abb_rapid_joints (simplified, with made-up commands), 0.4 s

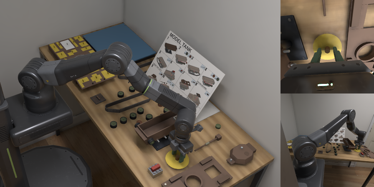R joints 51 69 43 0 67 -50, 448 -586 832, 0 0 -100, -1 -100 0, 40. Torso joints 462. Base. Camera -297 -1261 2102, 44 59 -68, 83 -56 5
MoveAbsJ [51.1,69.2,43.4,-0.2,67.4,-50.5], v10, fine, tool0;
g_MoveTo 40.0;
Set_torso [462.0];
Set_base [0.0,0.0,0.0];

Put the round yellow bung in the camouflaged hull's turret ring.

MoveAbsJ [51.1,69.8,43.5,-0.2,66.7,-50.5], v20, fine, tool0;
Set_base [0.0,0.2,0.0];
